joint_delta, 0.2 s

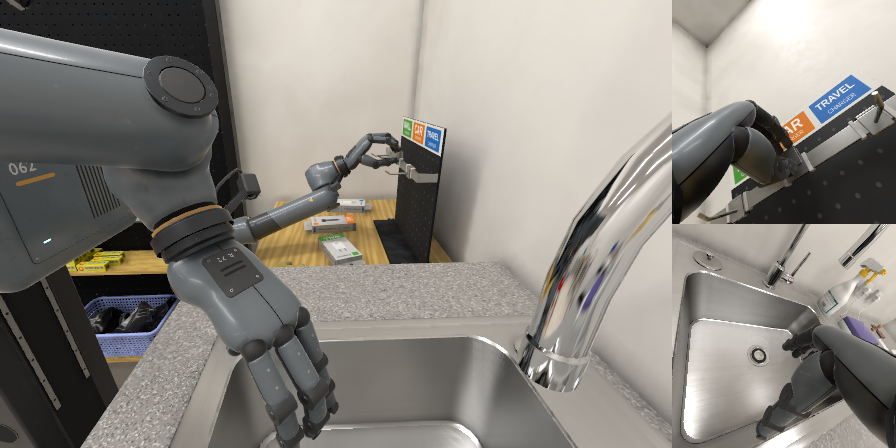R joints 110 89 -105 117 -108 75 -93, 521 -262 192, 0 0 -100, 82 -57 0, 96, tips 17 -13 122, 29 106 123, 6 107 125, -18 107 121. L joints 23 5 23 87 -54 13 57, 713 387 282, 98 10 -18, -17 -2 -98, 16, tips 16 -30 123, 25 -62 124, 6 -62 125, -13 -57 121. Torso joints 596. Base. Camera 593 -466 440, -5 92 -40, 100 5 0

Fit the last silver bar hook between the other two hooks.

L494512489503497488514485t501490498i500505499m500505498r500500500 B500500500
